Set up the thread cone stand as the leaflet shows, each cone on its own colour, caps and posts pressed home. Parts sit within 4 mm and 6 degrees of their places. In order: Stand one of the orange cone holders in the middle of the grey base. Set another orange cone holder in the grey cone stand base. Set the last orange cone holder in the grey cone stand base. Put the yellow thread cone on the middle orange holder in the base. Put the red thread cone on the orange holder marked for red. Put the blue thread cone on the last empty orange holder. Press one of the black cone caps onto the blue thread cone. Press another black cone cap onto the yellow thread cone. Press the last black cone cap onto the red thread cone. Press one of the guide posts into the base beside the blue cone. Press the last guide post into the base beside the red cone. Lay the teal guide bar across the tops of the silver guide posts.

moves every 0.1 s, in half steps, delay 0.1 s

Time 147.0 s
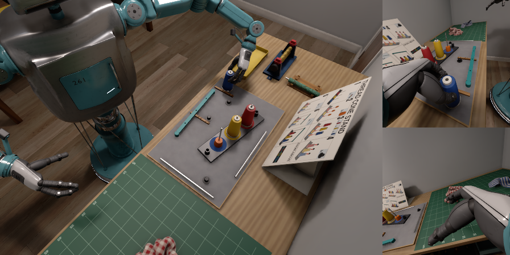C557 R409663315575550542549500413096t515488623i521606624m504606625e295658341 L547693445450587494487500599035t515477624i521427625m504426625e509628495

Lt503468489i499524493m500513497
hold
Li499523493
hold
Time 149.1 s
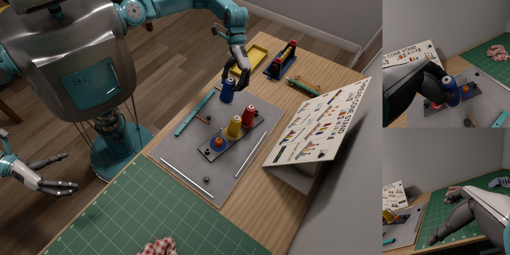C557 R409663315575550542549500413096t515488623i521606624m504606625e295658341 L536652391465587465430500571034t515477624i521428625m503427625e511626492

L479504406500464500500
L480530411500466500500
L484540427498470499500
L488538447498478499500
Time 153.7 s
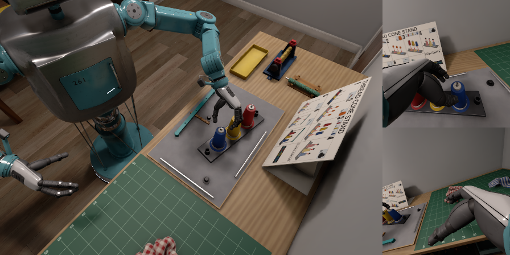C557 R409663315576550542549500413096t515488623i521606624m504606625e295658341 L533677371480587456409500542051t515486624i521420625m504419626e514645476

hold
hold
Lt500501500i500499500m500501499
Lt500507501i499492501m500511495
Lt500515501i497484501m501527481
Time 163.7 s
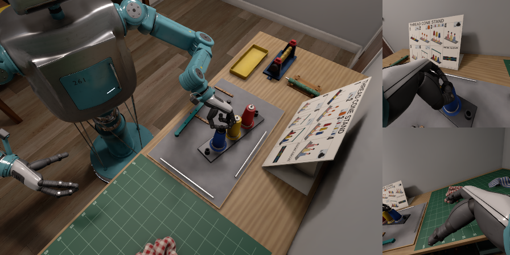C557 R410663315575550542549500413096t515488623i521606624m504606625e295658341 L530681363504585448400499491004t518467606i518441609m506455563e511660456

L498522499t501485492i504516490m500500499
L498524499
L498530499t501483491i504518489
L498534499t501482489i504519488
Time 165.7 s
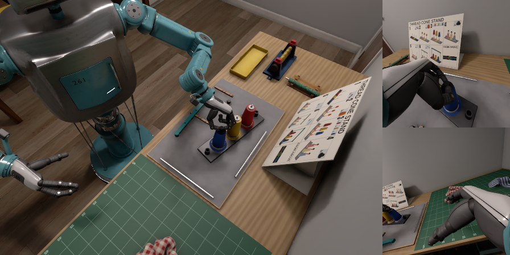C557 R409663315575550542549500413096t515488623i521606624m504606625e295658341 L530683363504585448400499491005t518468607i519440609m506455563e511661456

Lt501503501i500497500
Lt500503500i500496500
Lt500503500i500496500
Lt499501499
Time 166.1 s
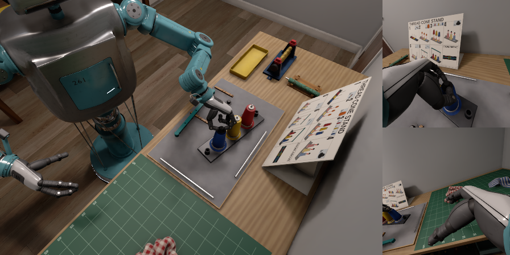C557 R409663315576550542549500413096t515488623i521606624m504606625e295658341 L530683363504585448400499491010t519471607i518437608m506455563e511661456

Li499498500
hold
Lt500499500
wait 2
L499482512t500501500i500497500m500501505
L498466527500502500500t499502500i499496500m500500506e511474526
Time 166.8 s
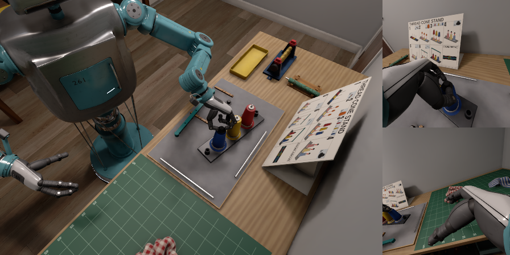C557 R409663315576550542549500413096t515488623i521606624m504606625e295658341 L530683363504585448400499491011t518471607i518434608m506455563e511661456

L498474556500514500500i500498500m500500506
L495498580502524499500t499502500m500500506
L493522594504532499500m500501505
L493534594506536500500t500502500
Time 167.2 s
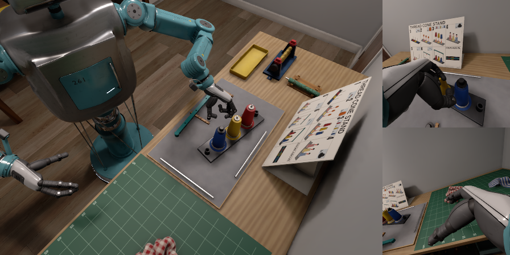C557 R409663315576550542549500413096t515488623i521606624m504606625e295658341 L529679376499586449400500503015t517473607i517431608m506456571e513654470

L494540592506538500500m500501502
L493544588504538499500t500502500i500499500
L493552579504538499500
L496560572506536500500
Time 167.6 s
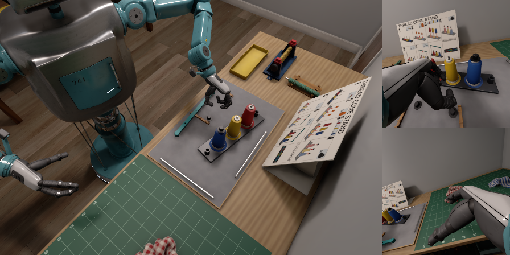C557 R409663315576550542549500413096t515488623i521606624m504606625e295658341 L527688395487588454404501529016t517475607i517431608m506457574e509631494

L496562555504532499500i499499499
L497554539504526499500
L498534520502514501500
L500512508
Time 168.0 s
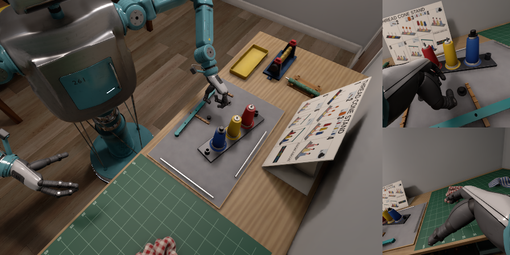C557 R409663315576550542549500413096t515488623i521606624m504606625e295658341 L526700406478590461413500549017t517476607i517430607m506457574e507618497

hold
hold
hold
hold
L492520483
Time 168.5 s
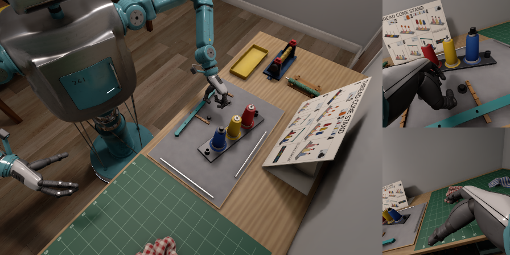C557 R409663315575550542549500413096t515488623i521606624m504606625e295658341 L526701406478589461413500549017t517476607i517430607m506457574e507618498

L485540466500502500500t500499499
L482548463i500501500
L484542468t500498500i500502500
L486536475t500497499m500500499
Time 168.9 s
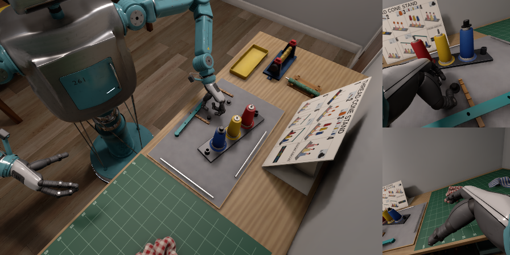C557 R409663315575550542549500413096t515488623i521606624m504606625e295658341 L523709400477589461413500550016t517475606i517431607m506457574e509632495

L489528482t500499500i500502500m500499500
L495516490t500497499i501503499m500500499
Lt500500501i500501500m500500501
hold
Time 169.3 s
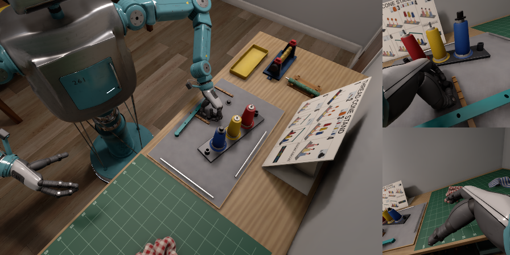C557 R409663315575550542549500413096t515488623i521606624m504606625e295658341 L522713397477589461413500550012t517473606i518433607m506456574e508638494

L500500500t500499501i500502501
Lt500496500i500504500
Li500505500
Lt500496500i501505500
Lt500499499i501503499
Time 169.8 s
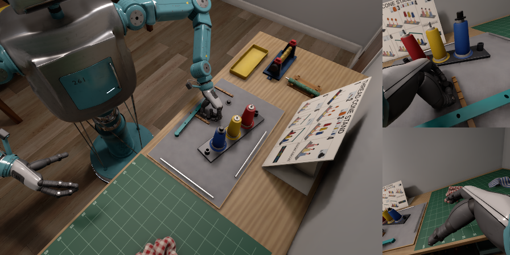C557 R409663315575550542549500413096t515488623i521606624m504606625e295658341 L522713397478589461413500550009t518470606i518436608m506457574e508638494

Lt501492496i502509495m500500497
Lt502485492i503515491
Lt502484492i503514492m500500497
Lt501489495i502511495m500500497
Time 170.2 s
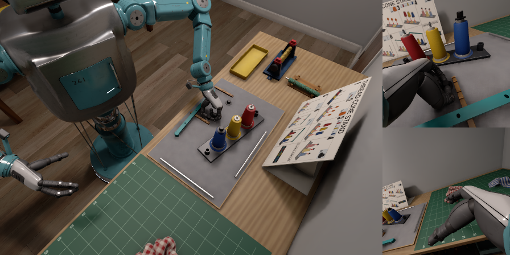C557 R409663315575550542549500413096t515488623i521606624m504606625e295658341 L522713397477589461413500550004t518467605i519440606m506457572e508638494

Lt500494498i497507497m500500497
Lm500500497
Lt502495498m500500497
Lm500500497
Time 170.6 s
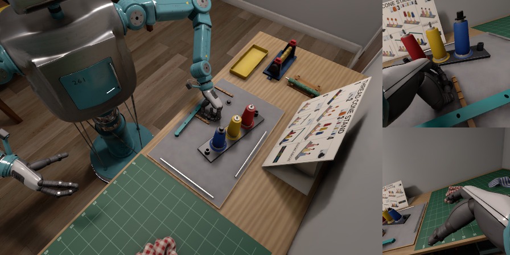C557 R409663315576550542549500413096t515488623i521606624m504606625e295658341 L522713397477589461413500550003t517466606i519439607m506457569e508638494

hold
L500488500m500500497
L500464500500498500500t500492496i501509496
L506438495501492498500
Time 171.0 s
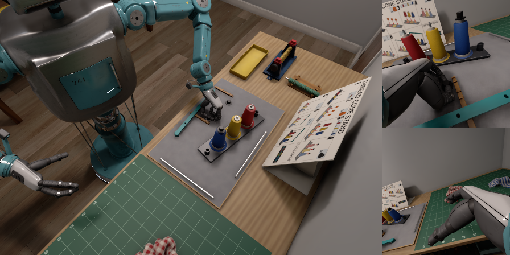C557 R409663315575550542549500413096t515488623i521606624m504606625e295658341 L521712397477589461413500550003t519467606i518440607m506456565e508638494

L514418489500482500500i502509496m500499498
L525412478500474500500
L539416466500472500500t501491496i502510495m500499499
L548420458500472500500t501489495i502512494
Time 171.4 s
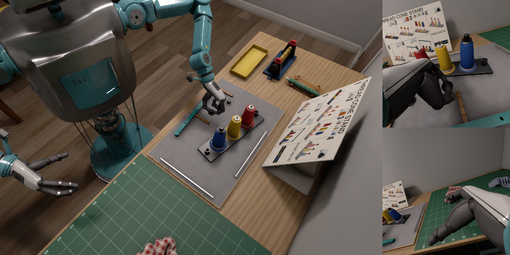C557 R409663315576550542549500413096t515488623i521606624m504606625e295658341 L525697395483589459408500539004t518467606i519440608m506456563e509632494

L552422457500472500500t501487494i502513493e515546454
L555426454500470500500t501491496i502510495e520548439
L558432450500468500500t500492496i501509495
L556456452501470498500
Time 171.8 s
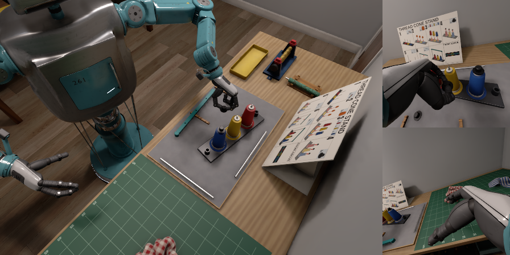C557 R409663315575550542549500413096t515488623i521606624m504606625e295658341 L537679384492589456401500517004t518467606i519440608m506455562e513643481

L547494460501476498500t501490495i502511494
L533516472501484498500t501488494i503512493
L516512488t501486493i503514492
Lt501487493i501513492
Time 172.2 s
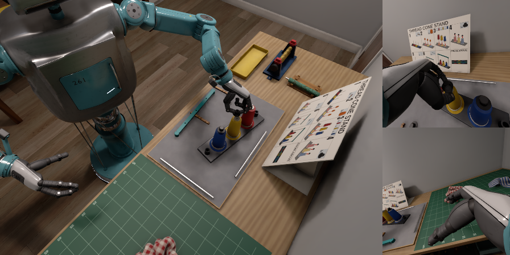C557 R409663315575550542549500413096t515488623i521606624m504606625e295658341 L546677377499590456400500502004t518467606i521440608m506455562e514649470

L500500500t501491496i498509495m500499499
Lt502492497m500499500
L500498500i501509495
L499482502
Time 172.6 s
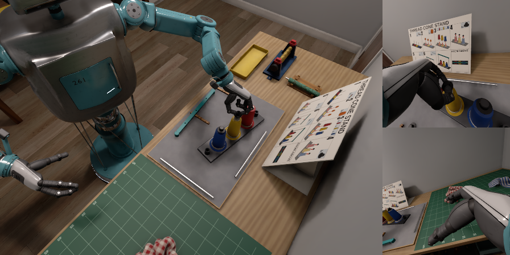C557 R409663315575550542549500413096t515488623i521606624m504606625e295658341 L546677377500590456400500501004t518467606i518440608m506455562e514649470

L499468502502500501500
L499482502512504503500
L502506501519510506500
L502520501522512504500
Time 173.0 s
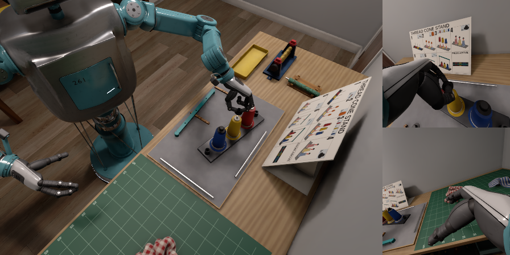C557 R409663315576550542549500413096t515488623i521606624m504606625e295658341 L546673377499591458400500502005t518467607i518440608m506454562e515648469

L502520499518510503500
L501512498
L500504500504502501500
hold
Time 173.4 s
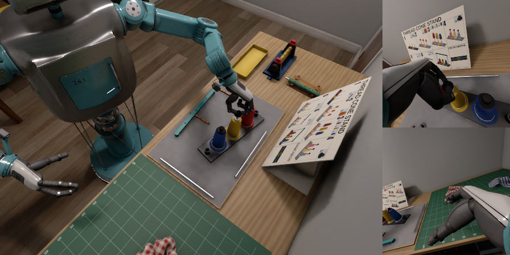C557 R409663315575550542549500413096t515488623i521606624m504606625e295658341 L546677377494595470400496509005t518467607i518440608m506454562e515649465

hold
hold
L500502500489498501500
L502506501481498501500
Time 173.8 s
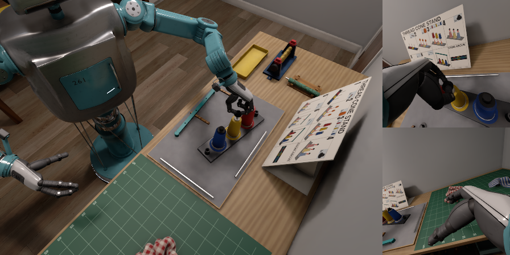C557 R409663315576550542549500413096t515488623i521606624m504606625e295658341 L546677377493595470401496509005t518467607i518440608m506454562e515648465

L501512502485500500500
L500518500492500500500
L500520500
L500518500t500491496m500501500
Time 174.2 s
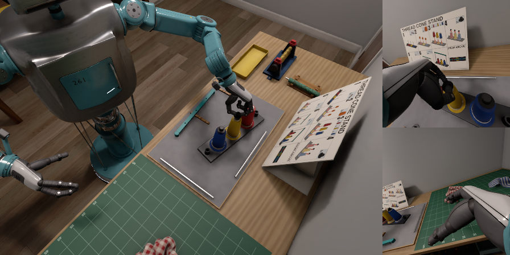C557 R409663315576550542549500413096t515488623i521606624m504606625e295658341 L546680377493592461400497509005t518467607i518440608m506454562e514649470

L500512500
hold
L500500500
hold
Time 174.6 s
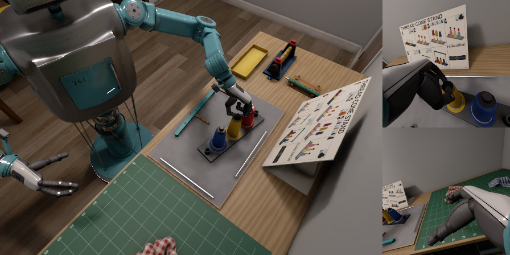C557 R409663315575550542549500413096t515488623i521606624m504606625e295658341 L546681377493592461400497509004t518467606i518440608m506455562e514650470

hold
L500510500
L500520500
L500522500
L499524502t500490495i502510495
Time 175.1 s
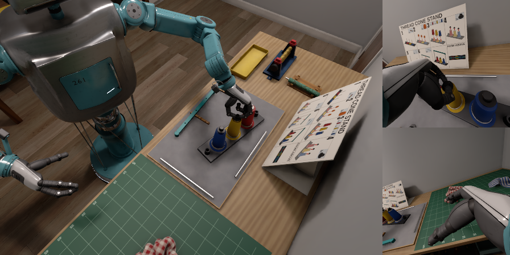C557 R409663315576550542549500413096t515488623i521606624m504606625e295658341 L546683377494591460400497509004t518467606i518440607m506455562e514651471

L500528500t500489494i502511494
L500532500t500487494i502513494
L500532500t501485493i503514493
L500530500t501483492i503516492
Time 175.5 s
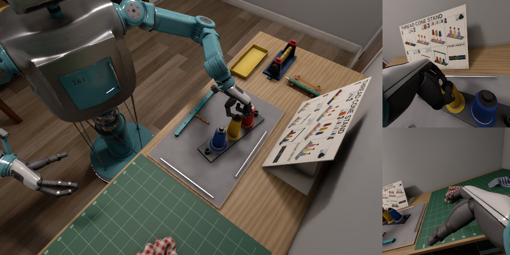C557 R409663315576550542549500413096t515488623i521606624m504606625e295658341 L546683377495591459400498509004t518467606i518440607m506455562e514651471

L500518500t501481490i503518490
L501506498
L501498498t501481490
L499492498e502490499
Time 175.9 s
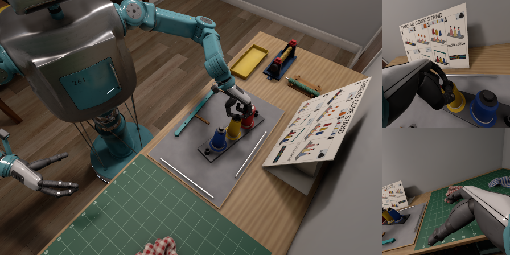C557 R409663315576550542549500413096t515488623i521606624m504606625e295658341 L546683378494592461400497509004t519467606i520440607m506455562e514651471

L499490498
hold
hold
L501496498
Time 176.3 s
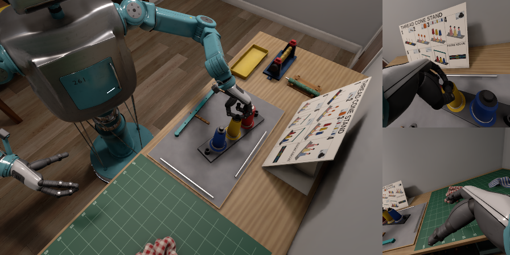C557 R410663315575550542549500413096t515488623i521606624m504606625e295658341 L546683378493592461400496508004t518467607i520440608m506455562e514650471

L500500500t502486492i501514492
Lt500495498i500505498
Lt500501500i500499500
hold
L501502498t500502500i500498500
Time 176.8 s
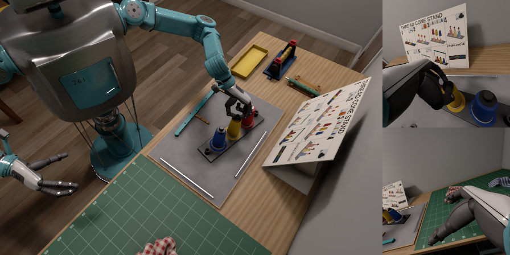C557 R409663315576550542549500413096t515488623i521606624m504606625e295658341 L546683378494592461400497509005t518468607i520439608m506455562e514650471

Lt500503500i500498500
Lt500504500i500496500
Lt500504500
Li500497500
Lt500501500
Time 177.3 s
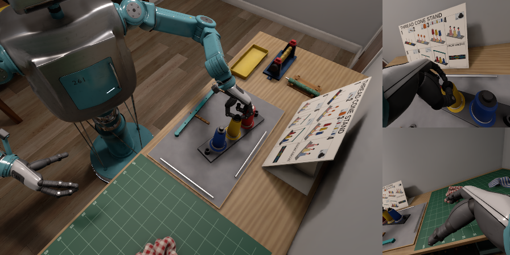C557 R409663315576550542549500413096t515488623i521606624m504606625e295658341 L546683377493592461400497509011t518472607i520436608m506455562e514650471

Lt500499500
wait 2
L501480511t500501500i499497500m500501505
L502462523i498496500m500501506
L498468549500490500500i498498500m500499507
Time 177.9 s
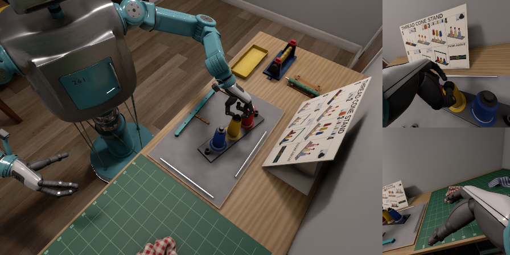C557 R410663315575550542549500413096t515488623i521606624m504606625e295658341 L546679379494592461400497509013t518473607i519432608m506456566e514648473

L493490573501478498500m500500506
L489514588501470498500m500500505
L487526594502466499500t499501500m500501504
L487532594502466501500
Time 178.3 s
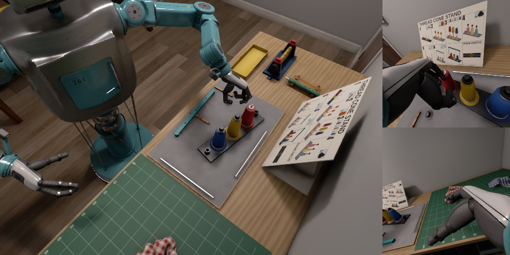C557 R409663315576550542549500413096t515488623i521606624m504606625e295658341 L545680394501592460400498492014t518473607i518432608m506456573e513642482

L485534594500466500500t500502500i500499500
L486536592501466498500
L487542588502466499500i499499500
L489552580502466501500t500501500
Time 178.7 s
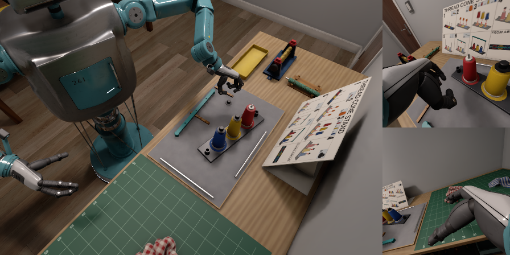C557 R409663315576550542549500413096t515488623i521606624m504606625e295658341 L543687414512592462405499468016t517475607i517431608m506457574e509629494

L489560572502466501500i500499500
L489558557501470498500
L492548541501478498500
L496528522500488500500
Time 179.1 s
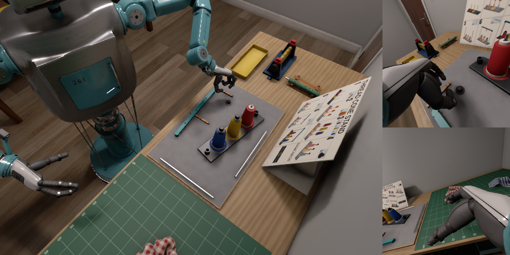C557 R409663315576550542549500413096t515488623i521606624m504606625e295658341 L541698428520592466415500448017t517476607i517430608m506457574e508624496

L500510506
L500502500502498501500
hold
L500500500
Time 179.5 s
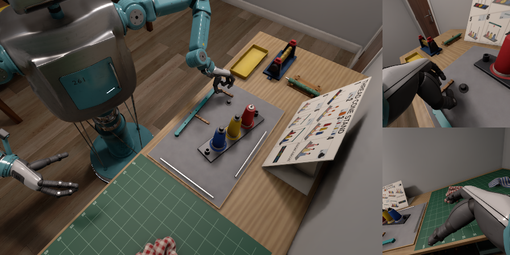C557 R409663315576550542549500413096t515488623i521606624m504606625e295658341 L541701429522592468417500445017t517476607i517430608m506457574e508626496

L507512492
L515532477
L522544469t500499500i500501500
L522544469
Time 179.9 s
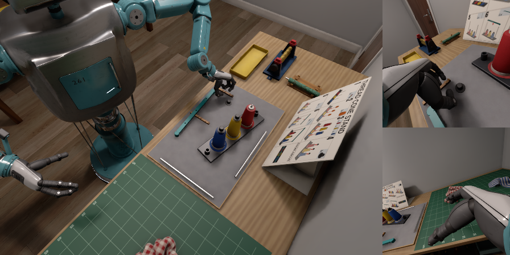C557 R409663315576550542549500413096t515488623i521606624m504606625e295658341 L543705426521592468417500445017t517476607i517430608m506457574e509631495

L518538474t500499499i500502499
L512532479501502498500t500496498i500504498m500500499
L508522486t500499499i500502499m499500500
L504510495500500500500t500496499i501504499m500500498
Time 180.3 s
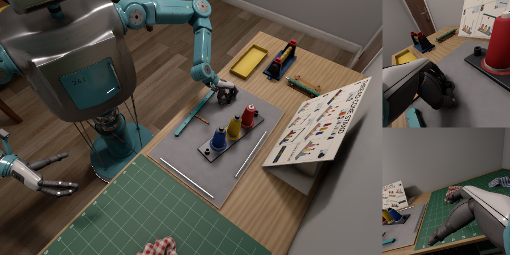C557 R409663315575550542549500413096t515488623i521606624m504606625e295658341 L546713421521592468416501445013t517473606i517433607m506457574e509643491

Lt500501501i500499501m500500501
hold
Lt500497501i500504501
Li500505500
Lt500496500
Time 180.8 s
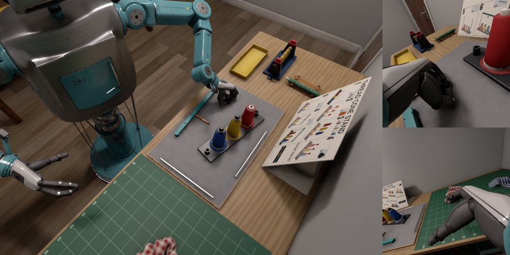C557 R409663315576550542549500413096t515488623i521606624m504606625e295658341 L547713421521592468416500445012t517473606i518434608m506457574e509644490

Lt500501500i500501500
Lt500494497i501507497m500500498
Lt501487493i502513493m500500497
Lt502481490i503517490m500500497
